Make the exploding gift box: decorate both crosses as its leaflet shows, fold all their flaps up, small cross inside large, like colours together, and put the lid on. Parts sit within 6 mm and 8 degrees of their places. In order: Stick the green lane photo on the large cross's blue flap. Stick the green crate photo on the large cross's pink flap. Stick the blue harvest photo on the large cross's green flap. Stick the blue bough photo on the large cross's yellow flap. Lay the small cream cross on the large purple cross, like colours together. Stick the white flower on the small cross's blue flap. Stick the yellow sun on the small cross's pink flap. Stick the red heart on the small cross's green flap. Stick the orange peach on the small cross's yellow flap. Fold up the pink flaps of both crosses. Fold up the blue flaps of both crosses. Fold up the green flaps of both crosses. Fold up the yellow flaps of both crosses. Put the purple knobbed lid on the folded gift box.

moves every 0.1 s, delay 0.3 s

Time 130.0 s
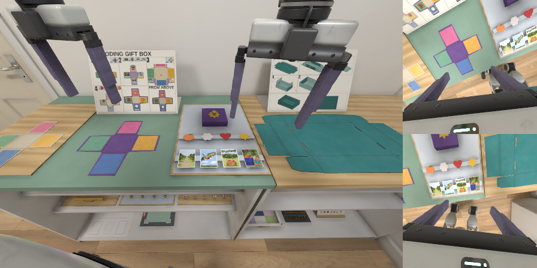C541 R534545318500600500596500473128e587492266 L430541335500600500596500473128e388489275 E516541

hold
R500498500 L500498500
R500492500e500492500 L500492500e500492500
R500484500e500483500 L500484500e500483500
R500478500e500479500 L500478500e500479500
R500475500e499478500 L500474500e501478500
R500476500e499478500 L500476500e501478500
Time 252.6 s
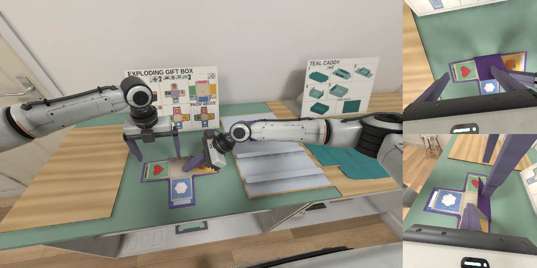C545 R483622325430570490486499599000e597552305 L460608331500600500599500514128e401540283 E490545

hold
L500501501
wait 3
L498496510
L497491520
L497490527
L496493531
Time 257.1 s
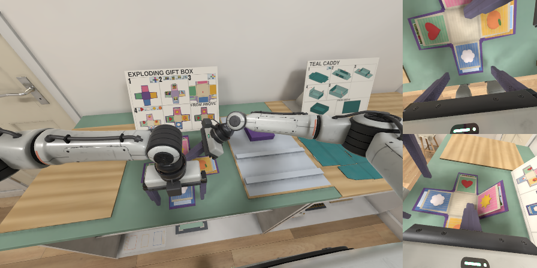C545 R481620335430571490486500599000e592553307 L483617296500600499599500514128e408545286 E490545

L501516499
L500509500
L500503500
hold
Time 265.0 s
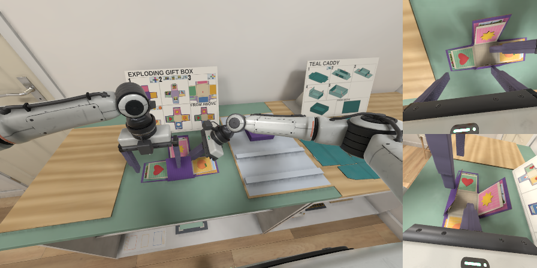C545 R481622335430570490485500599000e592554307 L461608321500600499599500515128e399538281 E490545

hold
hold
hold
hold
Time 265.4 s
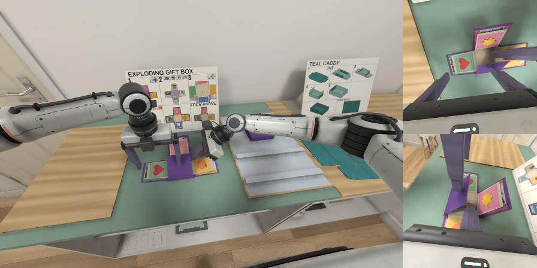C545 R481622335430570490485500599000e592554307 L461609323500600500599500515128e399538281 E490545

hold
hold
L500501501
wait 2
L501496491
L502491481
L503490475
L504493470
L505499464
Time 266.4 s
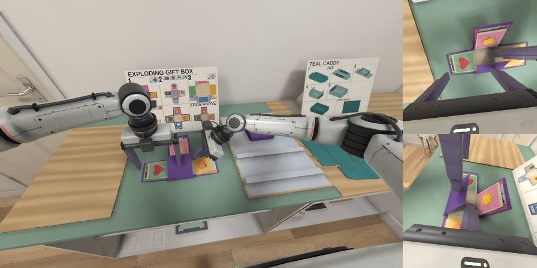C545 R481622335430570490485500599000e592554307 L462607320500600500599500515128e397537280 E490545

L505501461
L505494465
R501505499 L504486472e496490498
R501500499 L501483485499502500500
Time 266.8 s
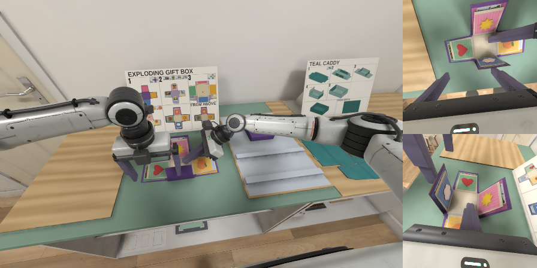C545 R481622335430570490485500599000e592554307 L464605305500600501599500515128e393537277 E490545

R500496498500500498500 L498485499499505500500
R499494493501500493500 L493490509499515500500
R498495488502499489500 L487494516500525500500
R498497488501500489500 L483497520500531500500
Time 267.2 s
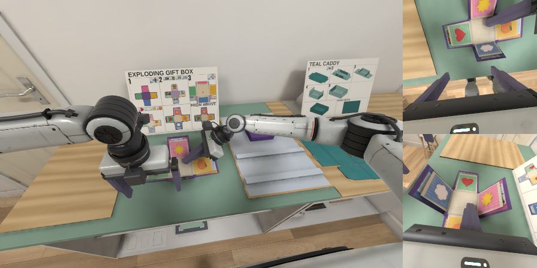C545 R482622335430571490485500599000e592553307 L465599295500600501599500513128e392534276 E490545

R499499492501500491500 L482500522500534501500
R500500496501500495500 L482501523500535501500
L481500523500535501500
L481500522500536500500
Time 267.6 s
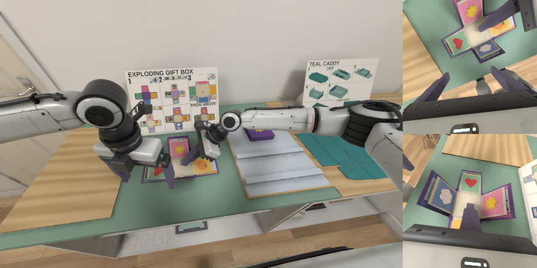C545 R481620330441580491485500599000e588545311 L459597303500600500596500474128e390534274 E490545

L481501522500536500500e496498496
L481501523500536501500
L482502523501535501500
L486515521501532500500
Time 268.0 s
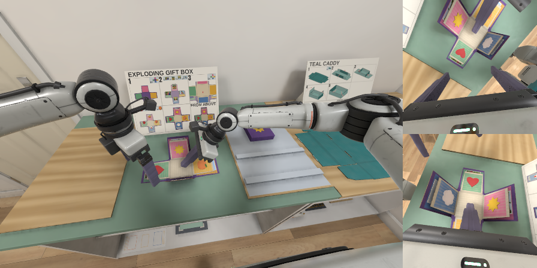C545 R481620330443582492485500599000e587545311 L451597313500600499568499427128e388534272 E490545

L491529518500527500500
L498538510500516501500
L504540504
L505531501
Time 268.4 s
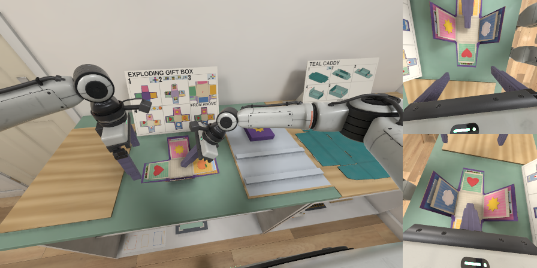C545 R481620330443582492485500599000e587545311 L443602322500600499524499403128e388538273 E490545

L502518500
L500508500e499501499
Le499496500
Re499496501
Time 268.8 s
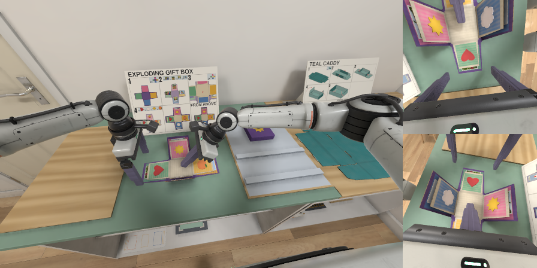C545 R481620330443582492485500599000e587545311 L444616324499600499515499401128e390544274 E490545

hold
L500500500
hold
hold
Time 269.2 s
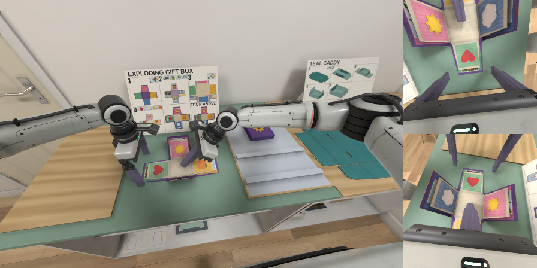C545 R481620330443582492485500599000e587543311 L444617324499600500515500401128e390542274 E490545

R500503499 L500508500500500500476
R500504498 L500516500
R500503499499500500500 L500518500501501500500
L501516499
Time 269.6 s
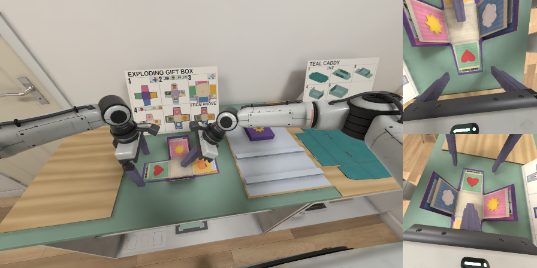C545 R481620330443582492485500599000e587544311 L444618324499600500515500401128e390543274 E490545

L500509499
L500503500
hold
L500502500500500500500
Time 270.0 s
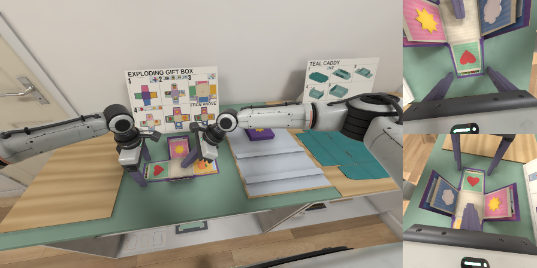C545 R481621329443582491485500599000e587544311 L444625324499600500514501401104e390546274 E490545

hold
L500502500
hold
hold
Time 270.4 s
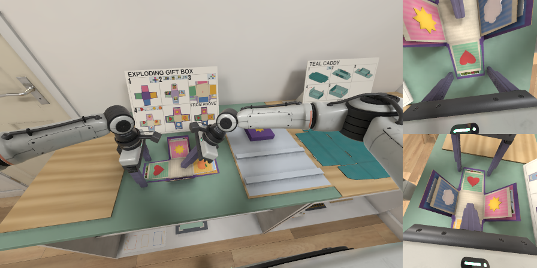C545 R481621329443582491485500599000e587544311 L444625324499600500514500401104e390546274 E490545

L500502500500500500483
hold
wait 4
R500501500 L500501500
L500500500500499500496
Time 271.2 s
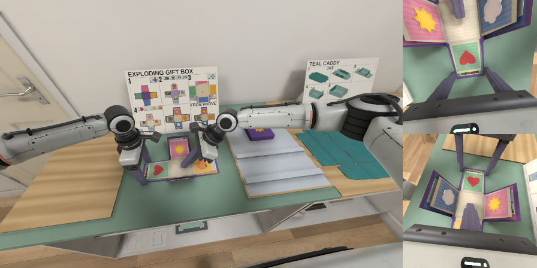C545 R481621329443582491485500599000e587544311 L444625324499600500514500401090e390546274 E490545

R500502500 L500498500
R500503500 L500496500
R500505500 L501493500
R500506500 L501491500
R500506499 L501492500
L501496500
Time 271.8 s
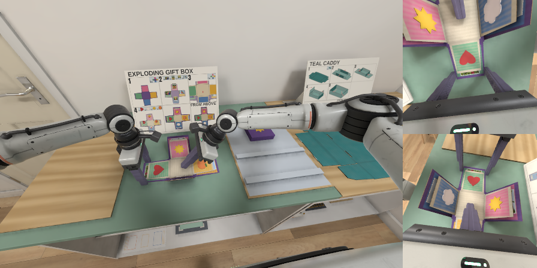C545 R481622329443582491485500599000e587545311 L444624324499600500515500401090e390545274 E490545

hold
hold
L500500500501501500490
hold
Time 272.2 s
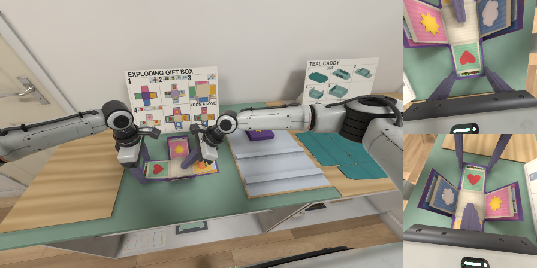C545 R481623329443582491485500599000e587545311 L445621324499600500515500401089e390545274 E490545

hold
L500500500499500500500
hold
hold
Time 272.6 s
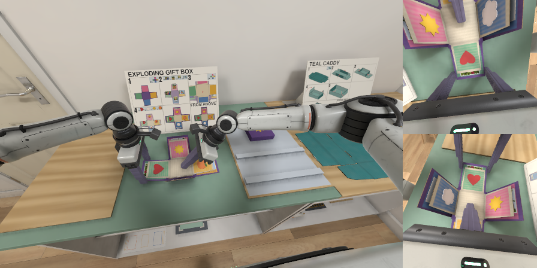C545 R481623329443582491485500599000e587545311 L445621324499600501515501401089e390545274 E490545

L501497501
L502492501
L504488501
L507486501
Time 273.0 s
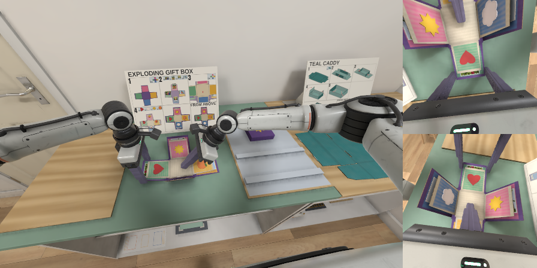C545 R481623329443582491485500599000e587545311 L445621324498600501515501401089e390544274 E490545

L510484501
L513484502
L514486502
L515489502
